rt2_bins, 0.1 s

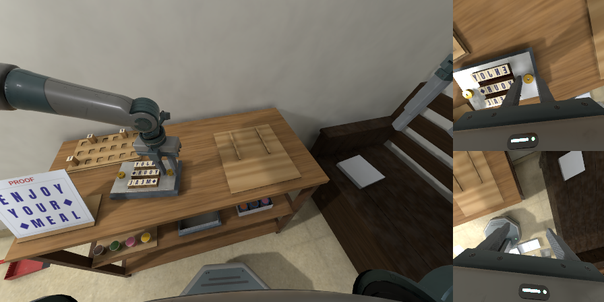R 389 -472 333, 0 0 -100, -29 -96 0, 100. L 499 182 55, 0 0 -100, -12 -99 0, 36. Base. Camera 132 -6 587, 65 -4 -76, -6 -100 0

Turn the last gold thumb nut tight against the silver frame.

0 128 128 128 128 128 128 55 128 125 139 128 128 128 183 128 128 128
